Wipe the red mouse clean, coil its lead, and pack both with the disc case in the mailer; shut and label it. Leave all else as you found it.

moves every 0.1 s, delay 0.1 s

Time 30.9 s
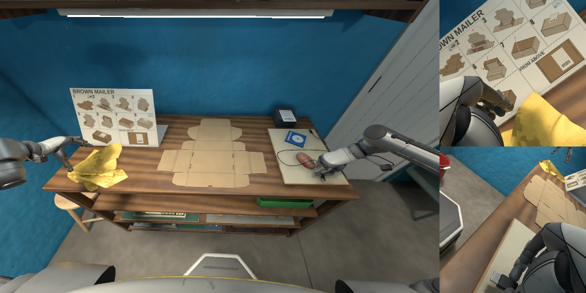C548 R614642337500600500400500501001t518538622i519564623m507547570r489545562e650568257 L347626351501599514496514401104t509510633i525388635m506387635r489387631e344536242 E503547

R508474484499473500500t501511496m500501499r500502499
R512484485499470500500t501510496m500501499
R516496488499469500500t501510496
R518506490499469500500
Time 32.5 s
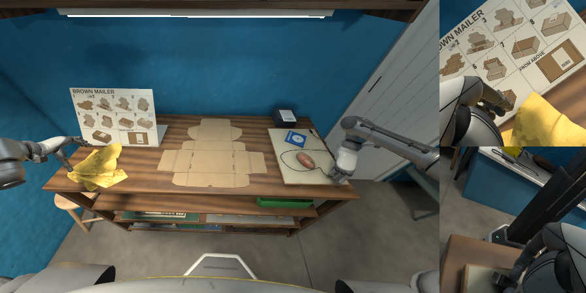C548 R630647335500600500450500414002t518538622i519565623m507548568r489547560e642571278 L348625351501599514496514401104t509510633i525388635m506387635r489387631e344536242 E503547

hold
Rt500505498i500495498
Rt500499500i500499500
Ri500501500
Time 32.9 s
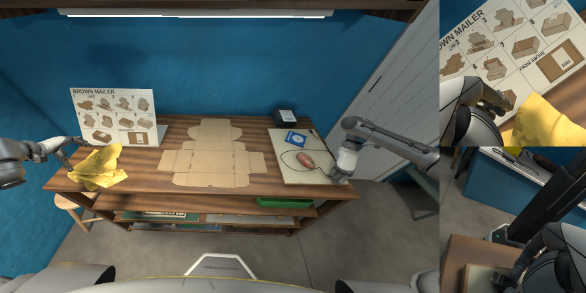C548 R630647335500600500450500414002t518538622i519565623m507548568r489547560e642571277 L348625351501599514496514401104t509510633i525388635m506387635r489387631e345536242 E503547

Rt500499500
Rt500499500i500502500
Rt500498500
Rt499494500i500505500m500500501
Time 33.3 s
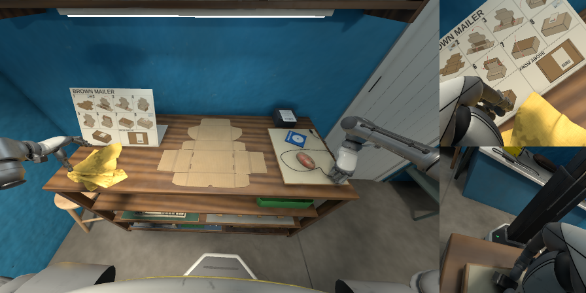C548 R630648335500600500450500414004t517537622i519566623m507548568r489547560e642571277 L348625351501599514496514401104t509510633i525388635m506387635r489387631e344536242 E503547

Rt499491500i499508500m500499506r500498505
Ri499506500m500498508r500497507
Rm500498508r500497507
Ri499500500m500500506r500499506
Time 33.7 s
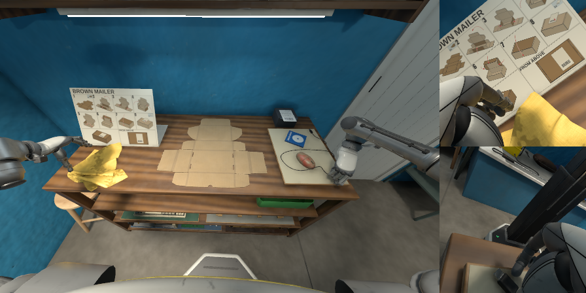C548 R630648335500600500450500414015t516529622i518574623m507547573r489545565e642571277 L347625351501599514496514401104t509510633i525388635m506387635r489387631e344536242 E503547

Rm500501504
Rr500500503
hold
Rm500500501
hold
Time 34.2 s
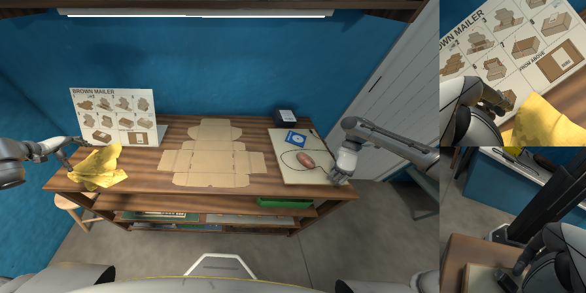C548 R630648335500600500450500414016t516528622i517574623m507547579r489543571e642571277 L347625351501599514496514401104t509510633i525388635m506387635r489387631e344536242 E503547

R500490500500503500500
R498472502500508500500
R493462508500513500500
R485463515500519500500
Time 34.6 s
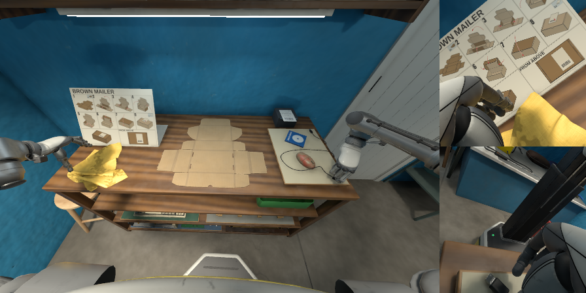C548 R629640336501600500443501418016t516528622i517574623m507547580r489543571e643569276 L347625351501599514496514401104t509510633i525388635m506387635r489387631e344536242 E503547

R476467522500523501500
R471470527500526501500
R475478523500521501500
R487489511500511501500
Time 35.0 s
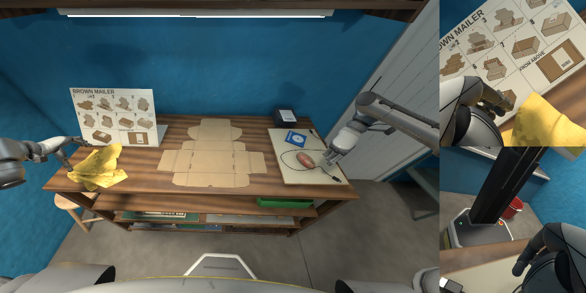C548 R619627346501600500419501442016t516528622i517574623m507547580r489543571e642564279 L348625351501599514496514401104t509510633i525388635m506387635r489387631e344536242 E503547

hold
hold
hold
Rt500499502i500502502
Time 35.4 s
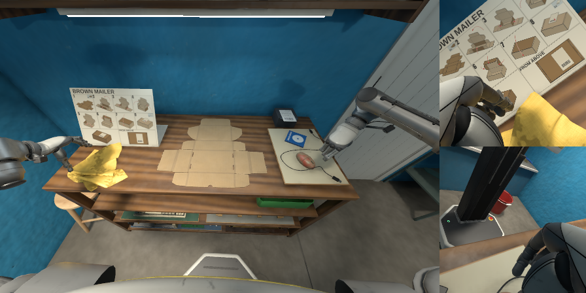C548 R617626348500600500416500446016t516528622i517574623m507547580r489543571e642563280 L347625351501599514496514401104t509510633i525388635m506387635r489387631e344536242 E503547

Rt498494507i498510508
Rt496481512i498524512
Rt494469510i499528509
Rt495471504i501523503
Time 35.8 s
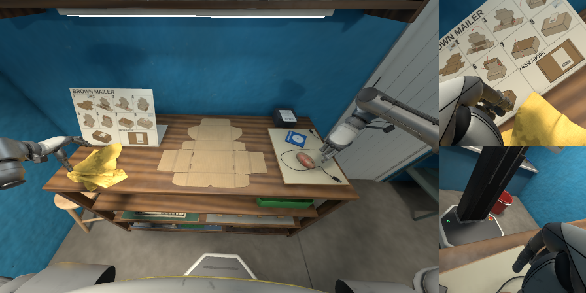C548 R617626348500600500416500446037t513516632i515592634m507547580r489543571e642563280 L348625351501599514496514401104t509510633i525388635m506387635r489387631e344536242 E503547

Ri501514499
Rt499492499i501507499
Rt499496499
hold
R497499503t501506501i500497501
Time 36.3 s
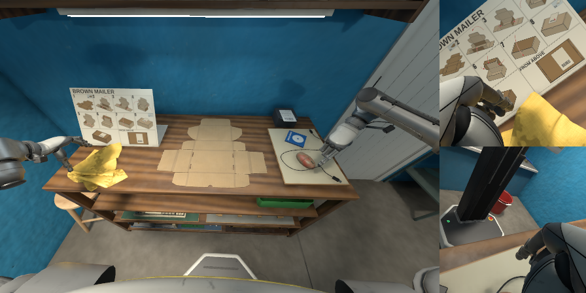C548 R617626348500600500416500446072t509491633i517611635m507547580r489543571e642563280 L347625351501599514496514401104t509510633i525388635m506387635r489387631e344536242 E503547

R492498510498502499500t502510501i500494501
R489498515496504498500t502512501i500491501e487501522
R487498517496504497500t502510500i500490500
R487498517496504497500t501503500i500490500
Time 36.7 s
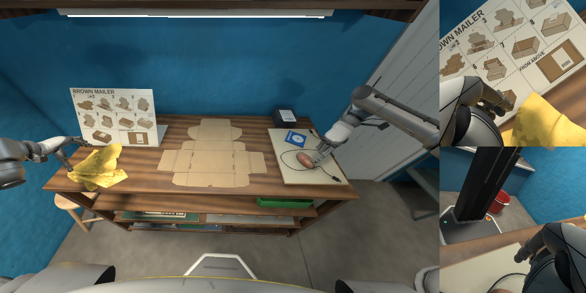C548 R614625352501600497414499449059t510500634i517604636m507547580r489543571e639564285 L347625351501599514496514401104t509510633i525388635m506387635r489387631e344536242 E503547

R488497516496504497500t501503500i500497500
R488497516496504498500t500503500i499497500
R488497516497504498500t500504500i500499500
R487498516497503498500t500499500i500501500
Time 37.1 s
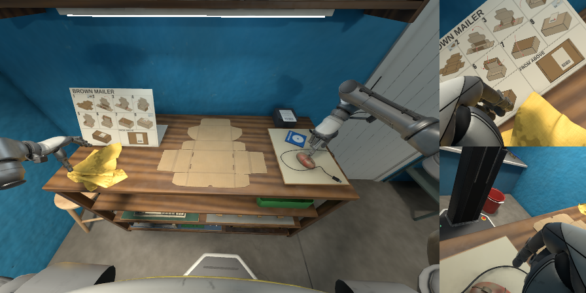C548 R609624359504599490411499454050t511505634i516597636m507547580r489543571e633565294 L348625351501599514496514401104t509510633i525388635m506387635r489387631e345536242 E503547

R488498516496503497500t500501500i500499500
R488498516496504497500t500504500i500496500m500500499r500500499
R488498517497504498500t500499500i500502500m500499500r499500500
R490498512497503498500t500500499i500500499m500500501r500500501
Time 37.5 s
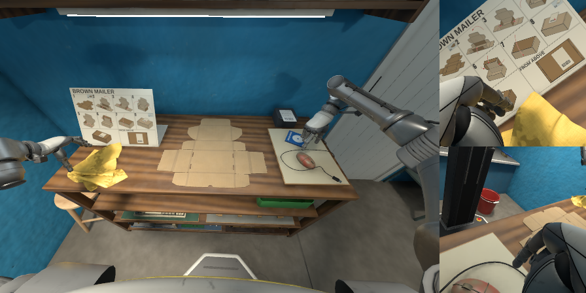C548 R604624366507598484409500459047t511507634i516595636m507547580r489543571e625565303 L348625351501599514496514401104t509510633i525388635m506387635r489387631e345536242 E503547

R495499505t500505500i500496500m500500499r500500499
Rt500499500i500502500m500501500r501500500
R502499498t500499500i499500500
Ri500502500m500500501r500500501
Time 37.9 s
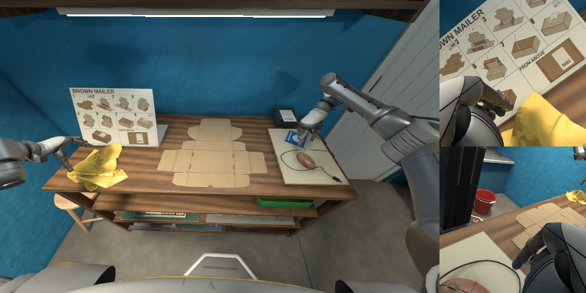C548 R601624369508598480408500461043t512510634i516593636m507547579r489543571e620565307 L348626351501599514496514401104t509510633i525388635m506387635r489387631e345536242 E503547

hold
R501501498 L500501498
R504511491 L500515498498500500500
R507521484 L501531498496500500500e496528507
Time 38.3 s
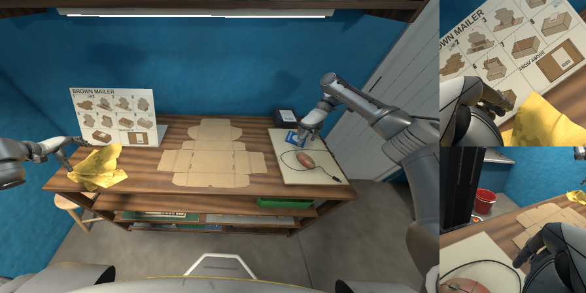C548 R601624369508598481408500461047t512507634i516595636m507547580r489543572e620566307 L347626351501599514496514401104t509510633i525388635m506387635r489387631e344536242 E503547

R508526481 L502537500496500500500
R507526482 L502538499496500501500
R505524486 L501532499497500501500
R503521492 L501524499
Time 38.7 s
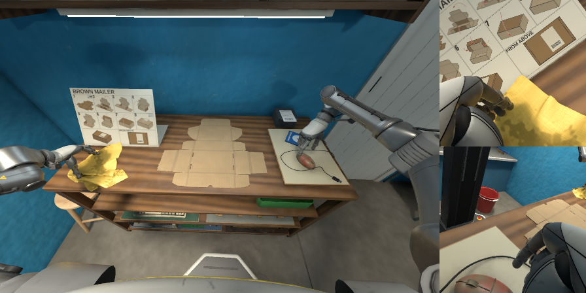C548 R604634363509598481408501461047t512507634i516595636m507547580r489543572e625571301 L347641351501600508496508400104t509510633i525388635m506387635r489387631e343549245 E503547

R501518496e496507502 L501512499
R501517498e494506504
R501510499 L501499498
hold
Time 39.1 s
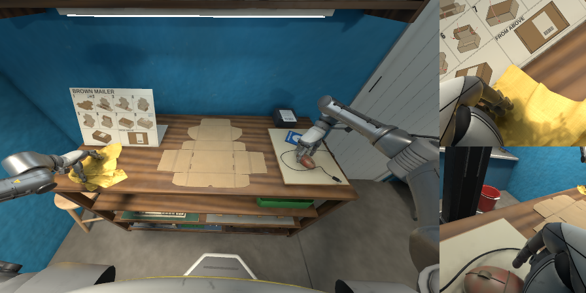C548 R605643361508598481408500461047t512507634i516595636m507547580r489543572e625574300 L348648351500600507496507400104t509510633i525388635m506387635r489387631e343556245 E503547

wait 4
Rt500502500i500499499
Rt501504500i500497499
Rt501504500i500496500
Rt501504500i500494500
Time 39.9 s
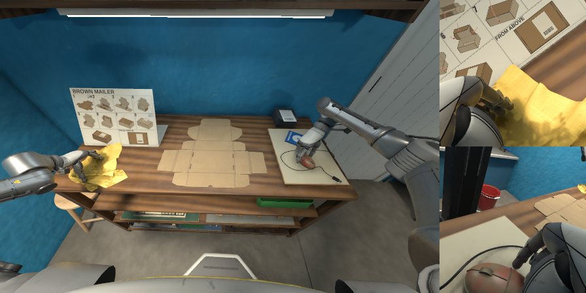C548 R605644361508598481408500461044t512510634i516593635m507547580r489543572e624575300 L348648351500600507496507400104t509510633i525388635m506387635r489387631e343556245 E503547

Rt501504500i500494500 Lt500501500
Ri500495500
Rt501503500i500495500
Ri500495500
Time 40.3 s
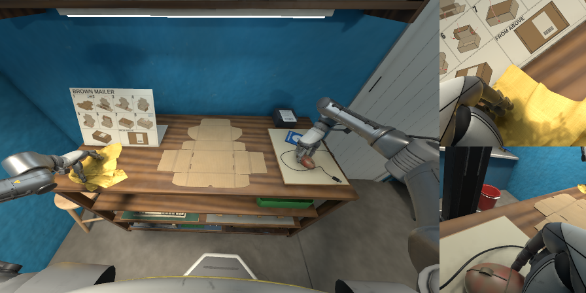C548 R605644361508598481408500461036t513514634i516586635m507547580r489543572e624575300 L348648351500600507496507400104t509510633i525388635m506387635r489387631e343556245 E503547

Ri500495500
Ri500497500
Rt500513499i501487498m500500497r500500498
Rt501524496i502477495r500500497
Rt502528495i503473494m500500496r500500497
Rt502530494i503471493m500500497r500500497
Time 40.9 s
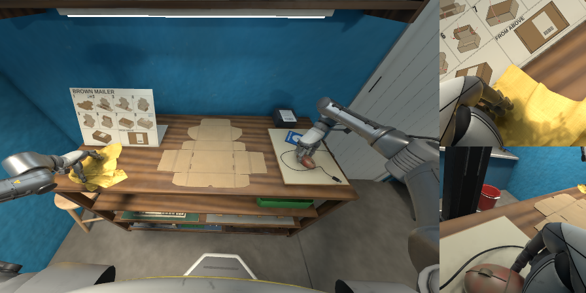C548 R605644361508598481408500461032t513516634i516582635m507547578r489543570e624575300 L348648351500600507496507400104t509511633i525388635m506387635r489387631e343556245 E503547

Rt502530494m500500497r500500497
Rt502530494m500500497r500500497
Rt502530493m500500497r500500497
Rt502530493m500500497r500501497 Lt501494501i500503501m500503500r500503500
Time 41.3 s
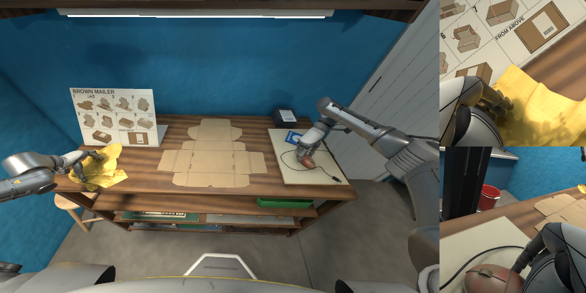C548 R605643361508598481408500461031t513516634i515581635m507547574r489543566e625575300 L348648351500600507496507400104t509511633i525388635m506387635r489387631e343556245 E503547

Rt502530493m500500497r500501497 Lt501492501i500505501m500505500r500505500
Rt502529493m500500497r500501497 Lm500505500r500505500
Rt502529493m500500497 Lt501495500i500503500m500505500r500505500
Rt502529493m500501497r500501498 Lt501496500i500503499m500505500r500505500
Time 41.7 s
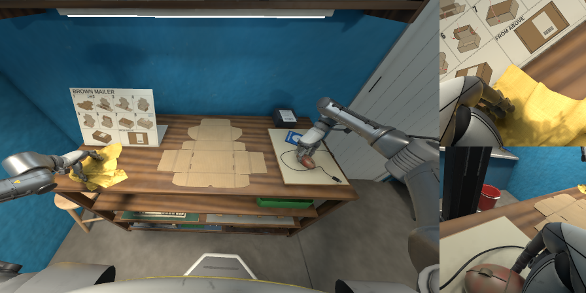C548 R605643361508598481408500461031t513516634i515581635m507547571r489544562e624575300 L348648351500600507496507400096t510504634i525393636m506392635r489391631e343556245 E503547

Rt501529494 Lt501495500m500505500r500505500
Rt501529494r500502499 Lt501495500i500504500m500505500r500505500
Rt501529494 Lt501495500i500505500m500505500r500505500
Rt501530493i505472492 Lt501495500i500506500m500505500r500505500
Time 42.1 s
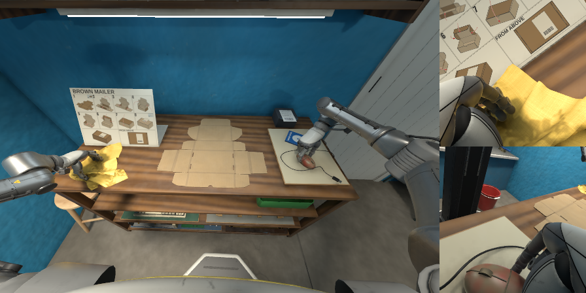C548 R605643361508598481408500461032t513516634i515581635m507548568r489546560e624575300 L348648351500600507496507400086t511499634i525396635m506398635r489397631e343556245 E503547

Rt501530493 Lt501495500m500505500r500505500
Rt501530493 Lt501495500i500505500m500505500r500505500
Rt501529493 Lt501495500i500505500m500505500r500505500
Rt501530493 Lt501495500i500505500m500505500r500505500
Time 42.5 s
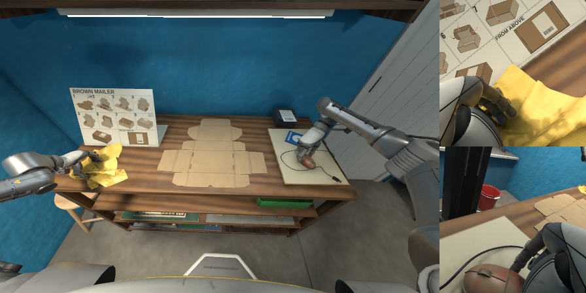C548 R605643361508598481408500461032t513516634i517581635m507548568r489547560e625575300 L348648351500600507496507400074t511493634i525403635m506404635r489404631e343556245 E503547

Rt501530493 Lt501495500i500505500m500505500r500505500
Rt501529494 Lt501495500i500505500m500505500r500505500
Rt501529493 Lt501495500i500505500m500505500r500505500
Rt501529493 Li500505500m500505500r500505500
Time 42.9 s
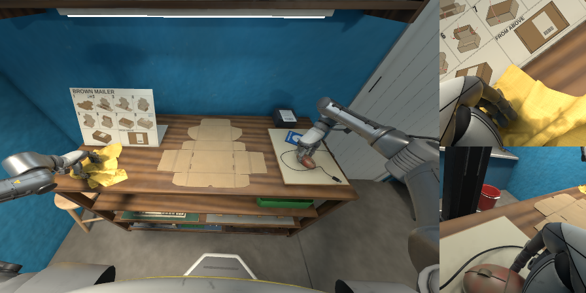C548 R605643361508598481408500461032t513516634i517581635m507548568r489547560e625575300 L348648351500600507496507400061t512487634i525409635m506410635r489410631e343556245 E503547

Rt501529493 Lt501496500i500505500m500505500r500505500
Rt501529494 Lt501496500i500505500m500505500r500505500
Rt501529494 Li500505500m500505500r500505500
Rt501529494 Lt501497500i500505500m500505500r500505500
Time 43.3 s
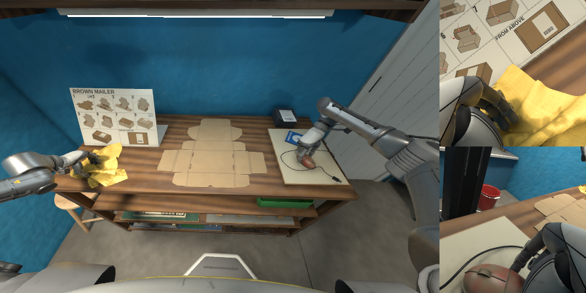C548 R605643361508598481408500461032t513516634i517581635m507548568r489547560e625575300 L348648351500600507496507400051t513483634i525416635m506417635r489416631e343556245 E503547

Rt501530494 Lt501497500i500505500m500505500r500505500
Rt501530494 Lt500497500i500505500m500505500r500505500
Rt501530494 Lt501497501i500505500m500505500r500505500
Rt501530493 Lt500497501i500505500m500505500r500505500
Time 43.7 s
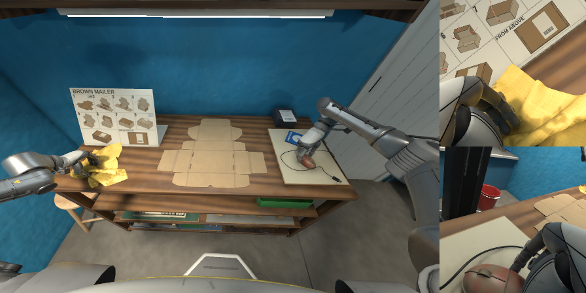C548 R605643361508598481408500461032t513516634i517581635m507548568r489547560e625575300 L348648351500600507496507400041t514479634i525422635m506423635r489422631e343556245 E503547

Rt501530493 Lt501496500i500505500m500505500r500505500
Rt501530493 Lt501495500i500505500m500505500r500505500
Rt501530493 Lt501494500i500505500m500505500r500505500
Rt502530493 Li500505500m500505500r500505500
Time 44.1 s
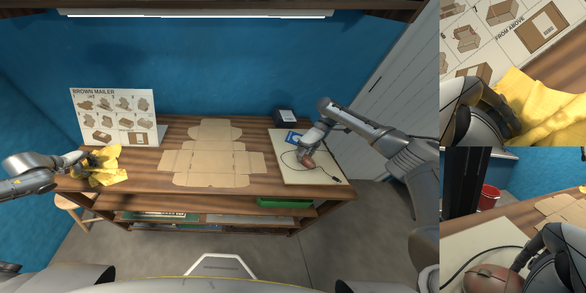C548 R605643361509598481408500461032t513516634i517581635m507548568r489547560e625575300 L348648351500600507496507400031t514475634i525428635m506429635r489428631e343556245 E503547

Rt502530493 Lt501495500i500505500m500505500r500505500
Rt502530493 Lt501495500i500505500m500505500r500505500
Rt502530493 Lt501494500i500505500m500505500r500505500
Rt502529493 Lt501495500i500505500m500505500r500505500
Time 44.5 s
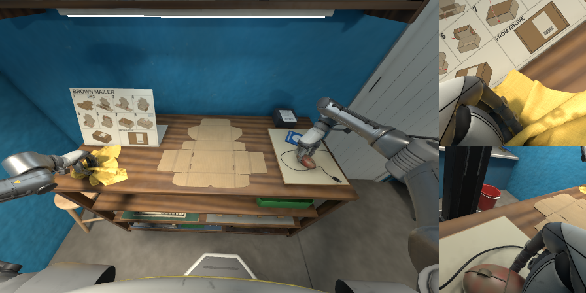C548 R605643361508598481408500461032t513516634i517581635m507548568r489547560e625575300 L348648351500600507496507400019t515470634i525434635m506435635r489434631e343556245 E503547

Rt502530493 Lt501495500i500505500m500505500r500505500
Rt502530494 Lt501495500i500505500m500505500r500505500
Rt502530494 Lt501495500i500506500m500505500r500506500
Rt502530494 Lt501494500i500506500m500506500r500506500
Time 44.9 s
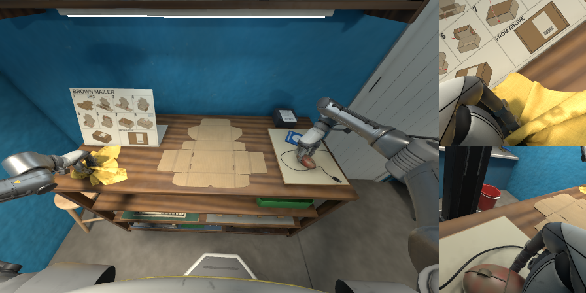C548 R605643361508598481408500461032t513516634i517581635m507548568r489547560e625575300 L348648351500600507496507400007t516464635i525440636m506441636r489440632e343556245 E503547

Rt502530493 Lt501494500i500506499m500506500r500506500
Rt502530493 Lt501494500i500506499r500505499
Rt502530493 Lm500504499
Rt502530493 Lt502482494i498510496m500507496
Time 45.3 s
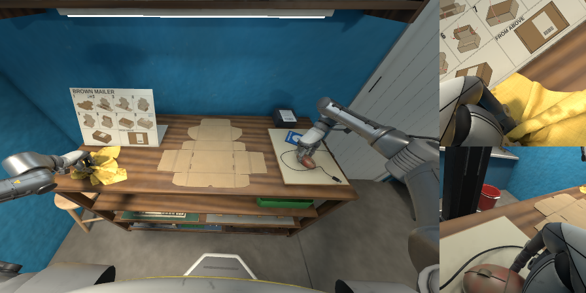C548 R605643361509598481408500461032t513516634i517581635m507548568r489547560e625575300 L348648351500600507496507400000t516461636i525445636m506445637r489447632e343556245 E503547

Rt502530494i502472493 Lt504466485i495517492m499512493
Rt503530494 Lt507454476i492523488m499516491
Rt503530493 Lt506454476
Rt503530493 Lt506456477
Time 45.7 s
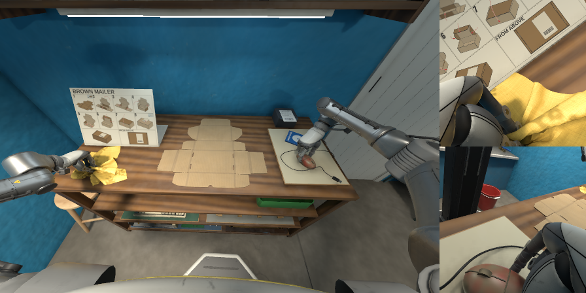C548 R605643361509598481408500461032t513516634i517581635m507548568r489547560e625575300 L348648351500600507496507400000t517460635i526447635m505447636r489449631e343556245 E503547

Rt503529493 Lt506457477
Rt503529493 Lt506457477
Rt502529493 Lt506457477
Rt502529493 Lt506457477
Rt502529493 Lt506457477
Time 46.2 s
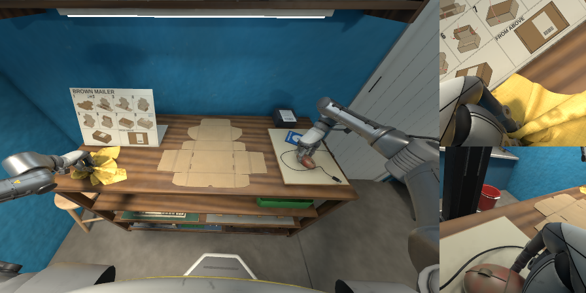C548 R605643361508598481408500461031t513517634i516581635m507548568r489547560e624575300 L348648351500600507496507400000t517458635i527447635m504448636r489449631e343556245 E503547

Rt502529493 Lt506457477
Rt502529493 Lt506457477
Rt502529493 Lt506457477
Rt502529494 Lt506457477
Rt502529494 Lt506458477
Rt502529493 Lt506458477
Rt502529493 Lt506458477
Rt502529493 Lt506458477
Rt502529493 Lt506458477
Rt502529493 Lt506458477
Rt502529494 Lt506458477
Rt502529494 Lt506458477
Rt502529494i504471492 Lt506458477
Rt502529493 Lt506458477
